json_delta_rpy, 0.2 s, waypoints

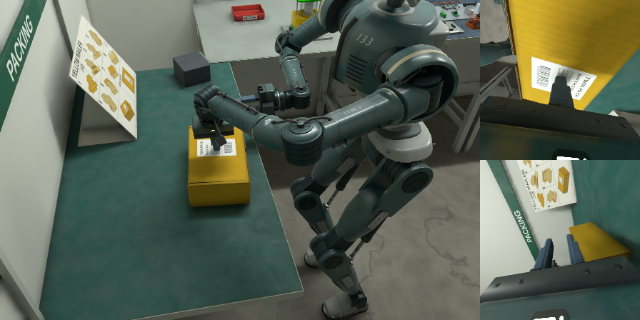R 410 -140 923, 100 -6 -7, -7 1 -100, 27. L 498 12 900, -9 -23 -97, 99 -10 -7, 0. Base. Camera 607 987 1737, -13 -73 -67, -98 19 -1

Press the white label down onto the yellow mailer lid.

{"right": {"position": {"x": 6.7, "y": -45.3, "z": 2.1}, "rotation": {"roll": 0.1, "pitch": 0.4, "yaw": -0.5}, "grip": 0.36}, "left": {"position": {"x": -0.9, "y": -0.4, "z": 3.0}, "rotation": {"roll": 0.1, "pitch": 0.3, "yaw": -0.1}}}
